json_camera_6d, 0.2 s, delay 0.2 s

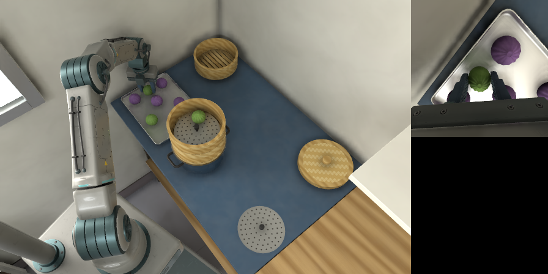R -231 -192 1313, 6 51 86, 99 8 -12, 39. Camera 1042, -5 -51 -86
{"arm": {"position": [-0.231, -0.192, 1.313], "rotation": [0.133, -0.856, 0.499, 0.989, 0.084, -0.119], "gripper": 0.039}}

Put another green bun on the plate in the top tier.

{"arm": {"position": [-0.221, -0.210, 1.238], "rotation": [0.133, -0.858, 0.497, 0.989, 0.084, -0.118], "gripper": 0.038}}
